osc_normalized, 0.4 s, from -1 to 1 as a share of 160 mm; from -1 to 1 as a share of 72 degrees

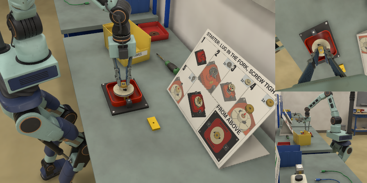R 276 -340 86, 0 0 -100, 91 -41 0, 21. Base. Camera -156 -1090 729, 43 65 -63, 83 -55 0

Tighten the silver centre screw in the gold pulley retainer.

[-0.001, 0.000, 0.308, 0.000, 0.000, 0.000, 0.11, 0.000, 0.000, 0.000]
